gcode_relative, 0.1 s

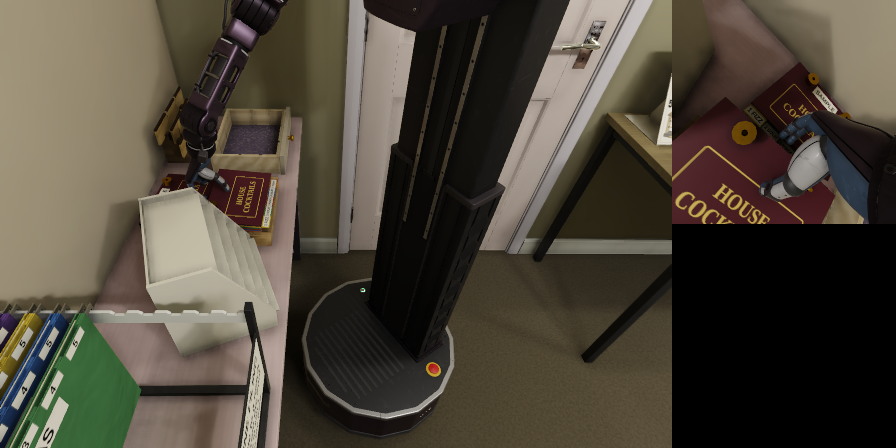R 338 -333 813, -40 26 -88, 74 -48 -47, 60, tips 12 3 104, 20 76 106, 5 76 106, -8 34 56, -18 33 50. Base. Camera 535 455 1466, -42 -57 -70, -82 57 3

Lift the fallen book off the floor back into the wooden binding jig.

G91 G1 X-3.2 Y2.5 Z0.3 A-0.6 B-0.7 C0.0 S60.4
